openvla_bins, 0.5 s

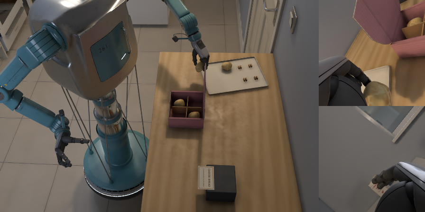R -319 179 1415, 86 23 -45, -48 63 -61, 96, tips 15 -12 123, 21 106 124, 4 106 125. L 199 -193 1764, 3 68 73, -67 -53 52, 27, tips 15 -17 125, 15 -74 126, 6 -44 65. Base. Camera 1309, -5 -65 -76

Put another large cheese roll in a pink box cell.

128 128 128 128 128 128 255 128 128 128 128 128 128 128 128 128 80 175 67 117 118 127 31 128 127 128 128 129 128 128 128 128 128 128 128
